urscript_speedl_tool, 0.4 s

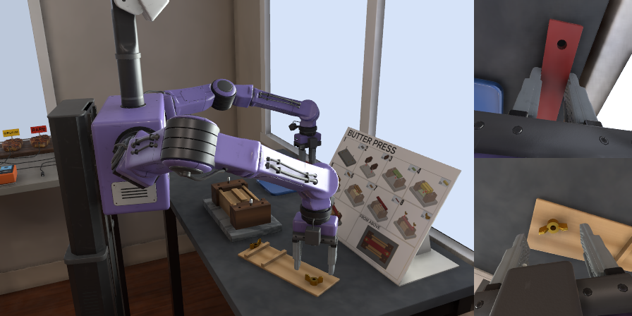R 162 595 920, 0 100 0, -95 0 31, 68. L 255 625 1680, 0 100 0, 92 0 39, 31. Base. Camera 651, -1 33 94, 100 3 0

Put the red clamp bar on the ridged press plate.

speedl(in_tool([0.000, 0.000, 0.000, 0.00, 0.00, 0.00]), a=5) # right
rq_move(71) # right
speedl(in_tool([-0.097, -0.180, -0.109, 0.01, 0.00, 0.01]), a=5) # left
rq_move(255) # left
set_base([0.000, 0.000, 0.000])
